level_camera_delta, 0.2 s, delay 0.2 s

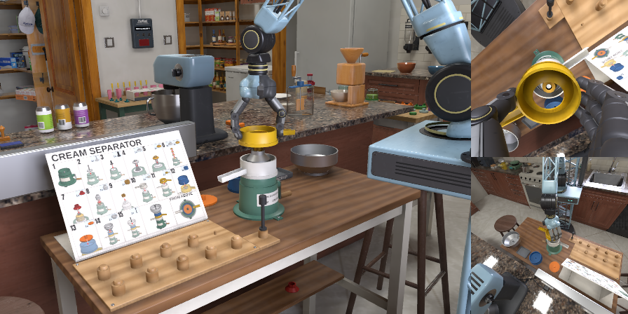R 61 314 1370, -2 100 0, -100 -2 1, 110, tips 0 -69 176, 30 57 178, 0 64 178, -30 57 178. Base. Camera 573, -1 28 96, 100 3 0

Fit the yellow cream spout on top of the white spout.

R500520500501500501485t500523500i500491500m500484500r500487500 B500500500
